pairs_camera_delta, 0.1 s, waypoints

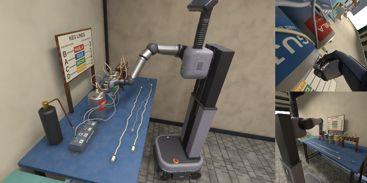R -253 -59 1100, -92 -19 33, -38 41 -83, 9, tips 12 27 104, 19 51 104, 5 47 105, -8 36 47. Base. Camera 726, 5 -87 -48

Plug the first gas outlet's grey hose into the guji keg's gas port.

position x=+0 y=+7 z=+4 rotation rx=-0.2 ry=+0.5 rz=-0.7 grip=-9 thumb thumb_x=+2 thumb_y=+14 thumb_z=-4 index index_x=-1 index_y=-6 index_z=-2 middle middle_x=+0 middle_y=-7 middle_z=-3 ring ring_x=+0 ring_y=-1 ring_z=+1 | base forward=+0 left=+0 turn_left=+0.0
